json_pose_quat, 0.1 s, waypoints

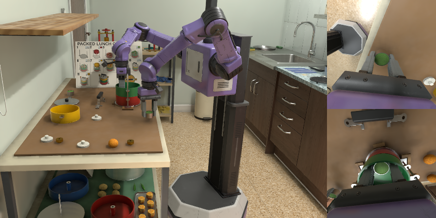R 500 -78 87, 0 0 -100, -26 -97 0, 44. L 442 200 46, 0 0 -100, 100 1 0, 38. Base. Camera 857 1475 536, -34 -88 -33, -94 35 2
{"right": {"position": [0.500, -0.078, 0.087], "rotation": [0.000, 0.991, -0.130, 0.000], "gripper": 0.044}, "left": {"position": [0.442, 0.200, 0.046], "rotation": [0.001, 0.705, 0.709, 0.000], "gripper": 0.038}, "base": [0.000, 0.000, 0.000]}

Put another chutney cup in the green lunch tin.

{"right": {"position": [0.497, -0.087, 0.157], "rotation": [-0.001, 0.991, -0.131, 0.000]}, "left": {"position": [0.445, 0.124, 0.136], "rotation": [0.002, 0.671, 0.741, 0.001], "gripper": 0.037}}
